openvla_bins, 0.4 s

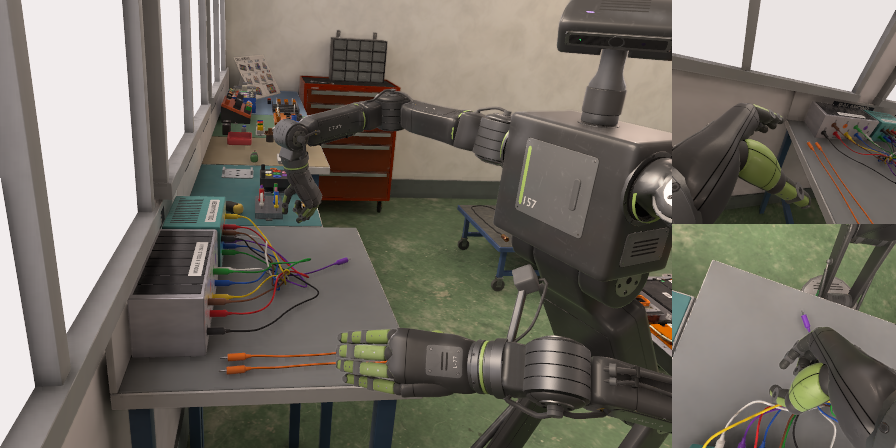R -108 -24 1394, -50 68 54, 85 52 13, 14, tips 15 26 124, 15 67 125, 6 43 74, -10 40 66, -22 39 60. L 66 163 730, -38 20 91, 92 18 34, 96, tips 15 12 123, 21 -106 124, 4 -106 125, -13 -107 122, -28 -104 102. Base. Camera 602, 6 -93 -36

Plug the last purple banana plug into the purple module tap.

150 130 126 123 186 125 37 128 128 128 128 128 128 128 128 128 128 128 128 128 128 128 128 128 128 128 128 128 255 128 128 128 128 128 128 128 128 128 128 128 128 128 128 128 128 128 128
